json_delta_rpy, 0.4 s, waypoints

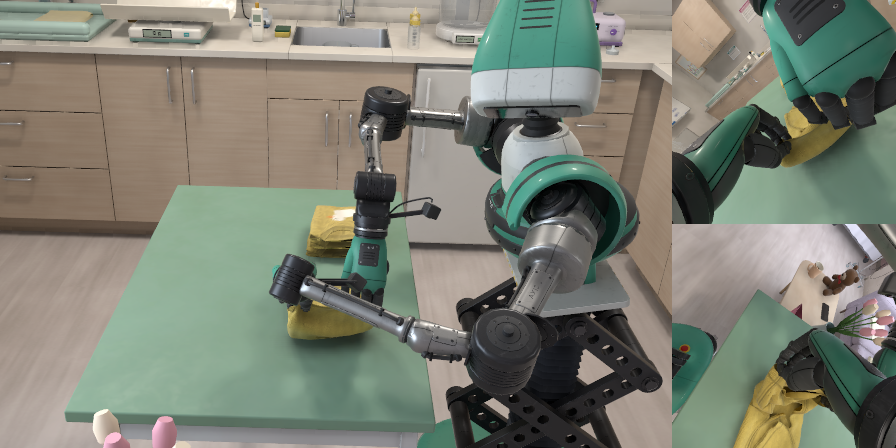R 373 190 107, -1 -30 -96, 11 95 -30, 0, tips 17 50 121, 22 60 126, 4 52 124, -12 51 122, -28 52 109. L 495 189 99, 0 -30 -95, -2 95 -30, 0, tips 17 -48 121, 21 -61 126, 4 -56 125, -12 -52 122, -27 -54 109. Base. Camera 439 1315 850, 0 -89 -46, -100 -2 3

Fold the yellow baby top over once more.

{"right": {"position": {"x": -0.7, "y": 40.0, "z": -30.0}, "rotation": {"roll": -3.2, "pitch": -0.3, "yaw": 0.0}, "thumb": {"thumb_x": 1.9, "thumb_y": 17.4, "thumb_z": -10.0}, "index": {"index_x": -1.8, "index_y": -20.1, "index_z": -8.2}, "middle": {"middle_x": 0.5, "middle_y": -4.0, "middle_z": -1.9}, "ring": {"ring_x": 0.0, "ring_y": 0.8, "ring_z": 0.0}, "little": {"little_x": 0.1, "little_y": 0.0, "little_z": 0.0}}, "left": {"position": {"x": -0.7, "y": 40.0, "z": -30.0}, "rotation": {"roll": -3.2, "pitch": 0.4, "yaw": -0.1}, "thumb": {"thumb_x": 1.7, "thumb_y": -19.6, "thumb_z": -10.2}, "index": {"index_x": -1.3, "index_y": 17.9, "index_z": -7.4}, "middle": {"middle_x": 0.6, "middle_y": 6.8, "middle_z": -3.5}, "ring": {"ring_x": 0.0, "ring_y": -0.6, "ring_z": -0.1}, "little": {"little_x": 0.1, "little_y": 0.0, "little_z": 0.0}}, "base": {"forward": -0.3, "left": 0.4, "turn_left": 0.0}}
